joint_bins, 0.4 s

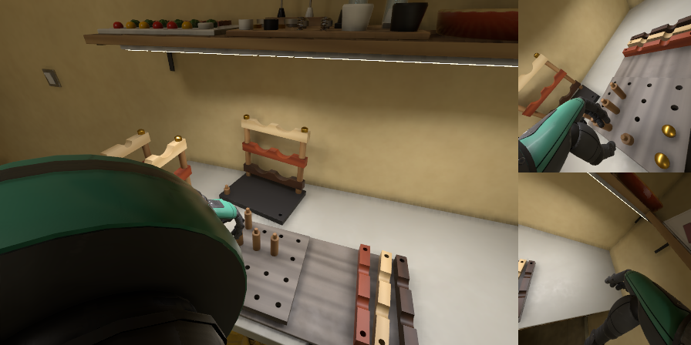R joints 73 28 -42 112 48 -116 54, 464 -93 423, 0 0 -100, 100 0 0, 96, tips 15 -12 123, 21 106 124, 4 106 125, -13 107 122, -28 104 102. L joints -49 26 53 122 66 -60 -26, 241 503 111, 3 2 -100, -100 1 -3, 32, tips 15 -23 124, 24 -70 125, 6 -70 125, -10 -40 66, -21 -39 59. Torso joints 387. Base. Head 56 33. Camera 57 73 616, 47 69 -55, 82 -57 -1

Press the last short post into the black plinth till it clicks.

128 128 128 129 128 128 128 255 128 128 128 128 128 128 128 128 128 128 128 128 128 128 128 126 122 121 126 130 134 115 86 128 128 128 128 128 128 128 128 128 128 128 128 128 128 128 128 128 128 128 128 128
